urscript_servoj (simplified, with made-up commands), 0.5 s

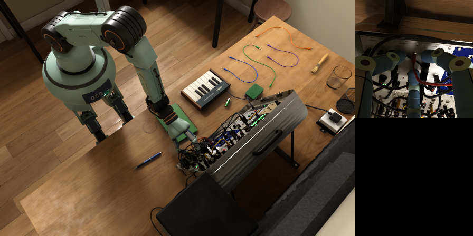R joints -18 51 117 20 -59 -71, 593 126 97, 90 -1 -44, 19 91 36, 26, tips 0 -21 147, 17 10 147, -19 11 147. Torso joints 292. Base. Camera 880 -187 1099, -39 31 -87, 66 75 -3
servoj([-0.3064, 0.8901, 2.0380, 0.3514, -1.0316, -1.2361])
rq_move(208)
set_thumb([0.000, -0.021, 0.147])
set_index([0.017, 0.010, 0.147])
set_middle([-0.019, 0.011, 0.147])
set_torso([0.292])
set_base([0.000, 0.000, 0.0000])

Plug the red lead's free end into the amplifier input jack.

servoj([-0.3142, 0.8688, 2.0780, 0.3564, -1.0499, -1.3116])
rq_move(204)
set_thumb([0.000, -0.022, 0.146])
set_index([0.018, 0.010, 0.147])
set_middle([-0.021, 0.012, 0.147])
set_base([0.000, 0.000, 0.0001])
